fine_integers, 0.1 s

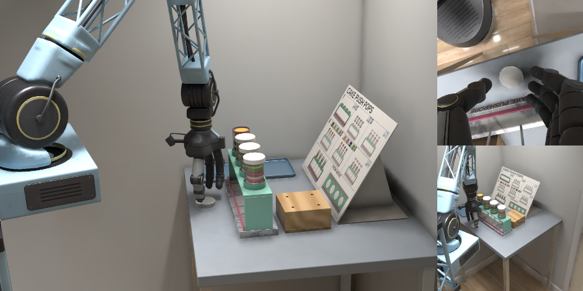R 521 217 53, 0 -1 -100, 59 81 0, 68, tips 0 -47 176, 30 44 178, 0 45 178, -30 44 178. Base. Camera -35 -1367 761, 34 88 -33, 93 -37 -4
52056,21746,5330,9670,29868,-87,6820,0,-4664,17569,3034,4397,17799,0,4486,17812,-3035,4420,17785,0,0,0

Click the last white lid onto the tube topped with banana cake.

52348,21907,2711,9673,29874,-115,6051,0,-4164,17569,3034,3897,17799,0,3986,17812,-3034,3920,17785,11,2,0
